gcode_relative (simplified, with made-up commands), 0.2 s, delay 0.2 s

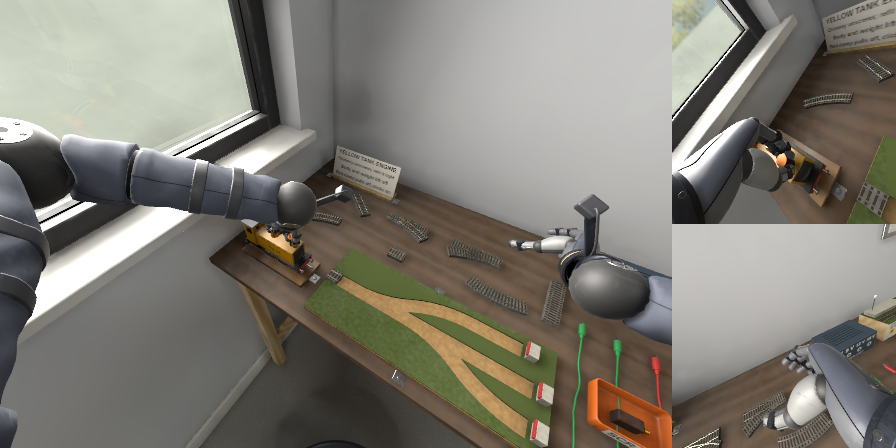R 496 -400 189, 74 20 -64, 26 -97 0, 76, tips 15 1 125, 21 92 125, 4 93 126, -12 93 121, -27 94 107. L 560 101 118, 0 1 -100, -90 -44 0, 6, tips 14 -35 124, 24 -54 124, 6 -58 125, -10 -43 56, -22 -42 51. Base. Camera 130 -1 609, 70 0 -72, 0 -100 0

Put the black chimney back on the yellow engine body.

T1 G91 G1 X0.0 Y0.0 Z0.0 A0.0 B0.0 C0.0 S76.5
T2 G91 G1 X0.1 Y0.1 Z-0.1 A0.2 B0.2 C-20.1 S0.0
